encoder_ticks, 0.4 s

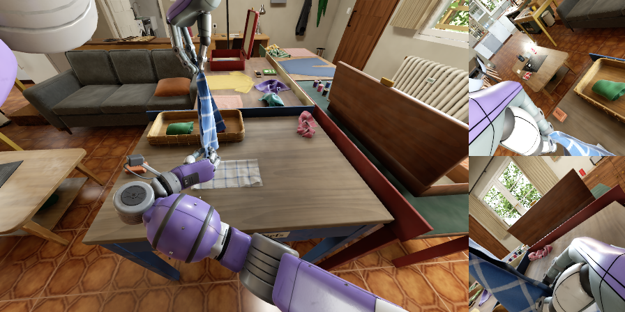R joints 62 -17 -61 81 -65 -115 155, 532 49 941, 96 -12 -24, -13 -99 0, 8, tips 15 36 124, 21 58 125, 4 59 125, -13 54 121. L joints 152 -9 -117 38 101 -114 102, 591 43 1156, -11 0 -99, -31 -95 4, 0, tips 13 -41 125, 20 -50 126, 4 -48 125, -13 -47 122. Torso joints 383. Base. Head -5 45. Camera 182 -7 1264, 70 -6 -71, -9 -100 0
2748,1859,1351,2969,1305,735,3812,8,15,36,124,21,58,125,4,59,125,-13,54,121,3780,1950,711,2476,3198,749,3205,0,13,-41,125,20,-50,126,4,-48,125,-13,-47,122,383,0,0,2048,1991,2560

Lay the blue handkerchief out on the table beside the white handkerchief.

2747,1857,1349,2970,1303,733,3812,0,16,46,121,21,53,124,4,56,124,-13,53,121,3780,1950,712,2476,3199,749,3205,0,17,-61,117,20,-37,121,5,-43,123,-13,-47,122,383,0,0,2048,1991,2562
